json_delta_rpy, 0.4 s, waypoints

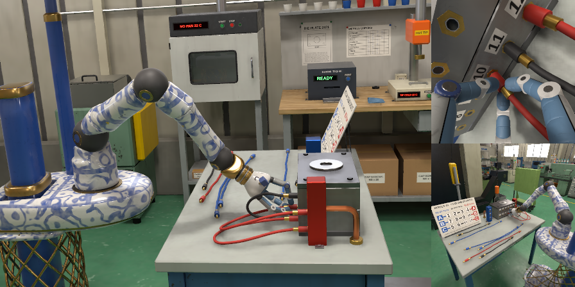R 663 -95 883, 78 -11 -62, -61 8 -79, 9, tips 0 -14 141, 10 6 143, -11 6 143. Base. Camera 543 -1727 1525, -5 97 -26, 100 4 -6

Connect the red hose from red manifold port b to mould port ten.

{"arm": {"position": {"x": 13.3, "y": -1.4, "z": -0.8}, "rotation": {"roll": -0.1, "pitch": -0.3, "yaw": -0.1}, "grip": 0.04, "thumb": {"thumb_x": 0.0, "thumb_y": 6.1, "thumb_z": -2.9}, "index": {"index_x": -20.9, "index_y": -11.6, "index_z": -15.0}, "middle": {"middle_x": 21.0, "middle_y": -12.5, "middle_z": -14.9}}, "base": {"forward": 0.3, "left": 0.0, "turn_left": 0.0}}
